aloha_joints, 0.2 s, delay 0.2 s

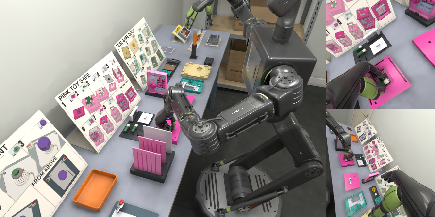R joints 81 87 -29 129 -71 95 -155, 301 -306 383, 1 1 -100, 92 39 1, 96, tips 15 -12 123, 21 106 124, 4 106 125, -13 107 122, -28 104 102. L joints 73 32 -92 105 60 -74 66, 428 62 32, -36 2 -93, -91 20 36, 10, tips 15 -33 124, 24 -58 126, 7 -58 125, -10 -42 58, -22 -41 53. Torso joints 417. Base. Camera 396 938 880, 5 -77 -64, -100 -7 -1
[1.274, 0.551, -1.610, 1.826, 1.041, -1.284, 1.159, 0.11, 0.015, -0.033, 0.124, 0.024, -0.058, 0.126, 0.007, -0.058, 0.125, -0.010, -0.042, 0.058, -0.022, -0.041, 0.053, 1.409, 1.520, -0.506, 2.257, -1.234, 1.653, -2.699, 1.00, 0.015, -0.012, 0.123, 0.021, 0.106, 0.124, 0.004, 0.106, 0.125, -0.013, 0.107, 0.122, -0.028, 0.104, 0.102, 0.417, 0.000, 0.000, 0.000]

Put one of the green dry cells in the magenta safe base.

[1.274, 0.555, -1.610, 1.829, 1.041, -1.284, 1.158, 0.20, 0.015, -0.028, 0.124, 0.024, -0.062, 0.126, 0.007, -0.063, 0.125, -0.010, -0.042, 0.058, -0.021, -0.041, 0.054, 1.409, 1.520, -0.506, 2.256, -1.234, 1.653, -2.699, 1.00, 0.015, -0.012, 0.123, 0.021, 0.106, 0.124, 0.004, 0.106, 0.125, -0.013, 0.107, 0.122, -0.028, 0.104, 0.102, 0.417, 0.000, 0.000, 0.000]
